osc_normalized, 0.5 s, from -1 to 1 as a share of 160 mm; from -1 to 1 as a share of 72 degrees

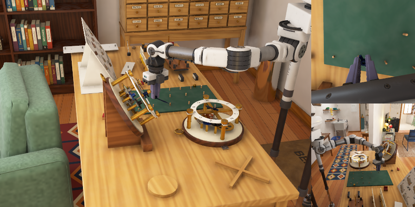R 827 -50 60, 1 0 -100, -88 -48 -1, 13. Base. Camera 1061 1468 848, -14 -87 -48, -99 14 2

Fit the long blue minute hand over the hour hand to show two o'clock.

[-0.383, 0.399, 0.268, 0.003, 0.001, -0.534, 1.00, 0.000, 0.000, 0.000]
